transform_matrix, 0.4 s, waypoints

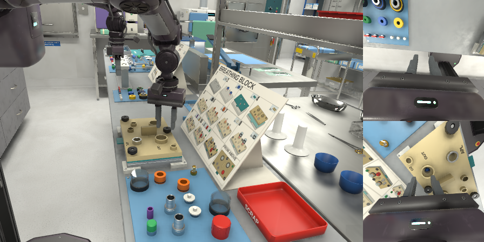R 485 -75 961, 0 0 -100, -88 47 0, 36. L 368 388 1022, 0 0 -100, 0 -100 0, 27. Base. Camera 297 -837 1321, 27 87 -40, 96 -28 6
right matrix: -0.472 -0.881 0.004 0.485 -0.881 0.472 0.000 -0.075 -0.002 -0.003 -1.000 0.961; gripper: 0.036
left matrix: 1.000 0.002 0.004 0.368 0.002 -1.000 -0.001 0.388 0.004 0.001 -1.000 1.022; gripper: 0.027
base: 0.000 0.000 0.000

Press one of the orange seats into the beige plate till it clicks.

right matrix: 0.318 -0.948 -0.004 0.459 -0.948 -0.318 0.000 -0.153 -0.001 0.004 -1.000 0.950; gripper: 0.047
left matrix: 1.000 0.002 0.004 0.368 0.002 -1.000 0.000 0.388 0.004 0.000 -1.000 1.021
